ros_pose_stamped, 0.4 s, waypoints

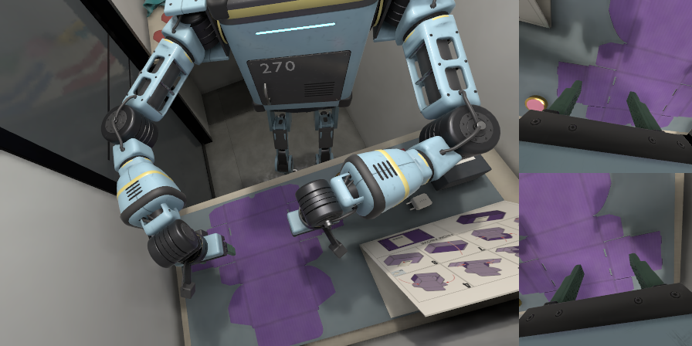R 574 -214 143, 4 7 -100, 30 -95 -5, 76. L 488 32 135, 5 -8 -100, 34 -94 9, 76. Base. Camera 601 33 798, -37 -20 -91, -7 98 -19
right_pose: {position: {x: 0.5737, y: -0.2139, z: 0.1432}, orientation: {x: -0.987, y: -0.153, z: -0.026, w: 0.032}}
right_gripper: {position: 0.0765}
left_pose: {position: {x: 0.4878, y: 0.0317, z: 0.1354}, orientation: {x: 0.984, y: 0.173, z: 0.018, w: 0.042}}
left_gripper: {position: 0.0759}
base: {forward: 0.0000, left: 0.0000, turn_left: 0.000}

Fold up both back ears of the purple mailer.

right_pose: {position: {x: 0.6125, y: -0.2163, z: 0.0737}, orientation: {x: -0.987, y: -0.161, z: 0.000, w: 0.029}}
left_pose: {position: {x: 0.5207, y: 0.0372, z: 0.0733}, orientation: {x: 0.986, y: 0.167, z: 0.002, w: 0.028}}
base: {forward: 0.0003, left: 0.0001, turn_left: 0.000}
